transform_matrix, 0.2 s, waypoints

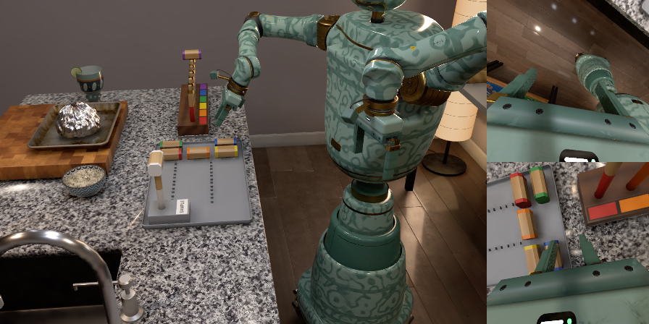R 449 -279 92, 47 -15 -87, -28 -96 1, 42. L 297 402 273, 0 0 -100, 0 -100 0, 110. Base. Camera 869 1189 837, -28 -81 -52, -94 34 -2
right matrix: 0.838 -0.276 0.472 0.449 -0.234 -0.961 -0.146 -0.279 0.494 0.012 -0.870 0.092; gripper: 0.042
left matrix: 1.000 0.000 -0.003 0.297 0.000 -1.000 0.001 0.402 -0.003 -0.001 -1.000 0.273; gripper: 0.110
base: 0.000 0.000 0.000

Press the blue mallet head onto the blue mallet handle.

right matrix: 0.837 -0.275 0.473 0.445 -0.235 -0.962 -0.142 -0.239 0.493 0.008 -0.870 0.075
left matrix: 1.000 0.000 -0.003 0.297 0.000 -1.000 0.000 0.402 -0.003 0.000 -1.000 0.273
